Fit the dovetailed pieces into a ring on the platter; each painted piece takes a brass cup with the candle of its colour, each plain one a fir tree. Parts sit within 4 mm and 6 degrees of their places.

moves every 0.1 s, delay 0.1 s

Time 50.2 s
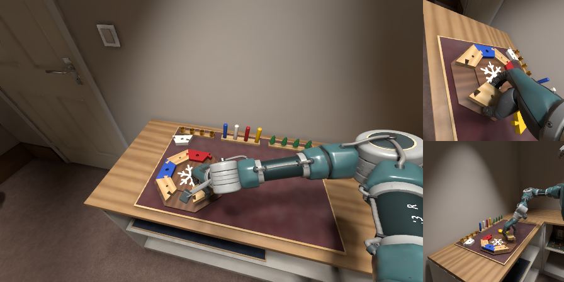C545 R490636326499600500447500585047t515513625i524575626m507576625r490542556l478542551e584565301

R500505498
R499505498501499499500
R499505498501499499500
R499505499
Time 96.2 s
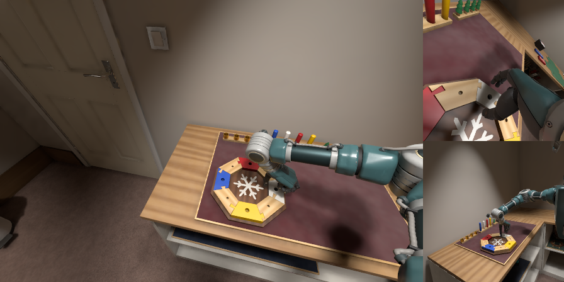C545 R559637331498600499598502482065t515506625i524587626m506587626r490541560l478541554e597564290

R488486544501472500500l501499502e487485512
R487493551501467499500t500501500r500500502l500500502
R487496553501465499500r500500502l500500502
R487499554501465500500r500501501
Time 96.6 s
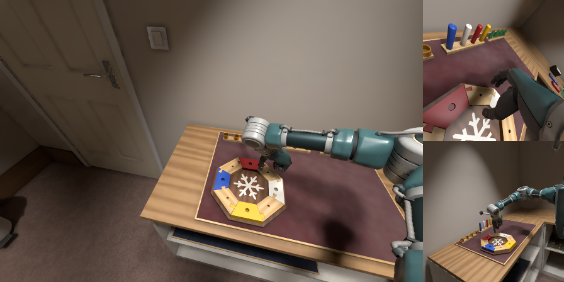C545 R554630349498600499598502519064t515507625i524586626m506586626r491539564l479539558e593558295

R487500554501465500500r500501501
R486500554501465500500r500501501e489500508
R486500554501464501500e487500509
R486499553502465501500e487502509
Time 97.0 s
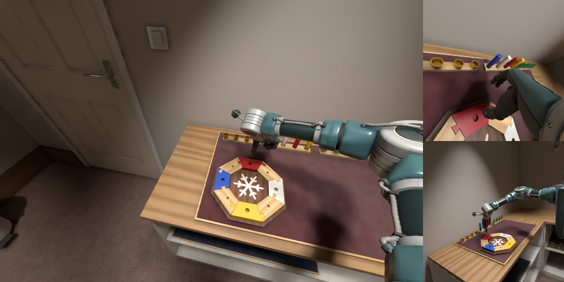C545 R549630371499600498576502564063t515508625i524586626m506586626r491540565l478539560e587558298

R487501550502467501500e485507509
R489505544502471500500e482512511
R491510536501476500500e481514510
R493512525501483501500
